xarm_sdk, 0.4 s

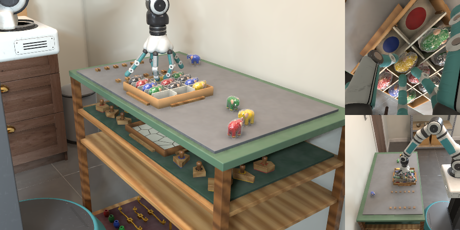R 502 -159 63, 0 0 -100, -16 -99 0, 36, tips 0 -26 147, 108 -35 133, 16 21 147, -15 21 147, -108 -35 134. Base. Camera -307 -1413 522, 53 76 -38, 82 -57 0
arm.set_servo_cartesian([501.5, -158.6, 63.2, 179.9, -0.3, -8.9])
arm.set_gripper_position(194)
arm.move_thumb(0.0, -26.2, 147.3)
arm.move_index(108.1, -34.9, 132.9)
arm.move_middle(15.7, 20.7, 147.2)
arm.move_ring(-14.9, 21.2, 146.7)
arm.move_little(-108.1, -35.0, 133.6)
base.move(0.0, 0.0, 0.0)

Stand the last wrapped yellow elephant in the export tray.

arm.set_servo_cartesian([501.4, -158.8, 76.3, 179.9, -0.3, -8.9])
arm.set_gripper_position(187)
arm.move_thumb(0.0, -25.1, 146.3)
arm.move_index(111.6, -36.3, 130.0)
arm.move_middle(14.7, 20.7, 146.2)
arm.move_ring(-14.9, 20.3, 146.7)
arm.move_little(-111.7, -36.0, 130.0)
base.move(0.0, -0.1, 0.0)
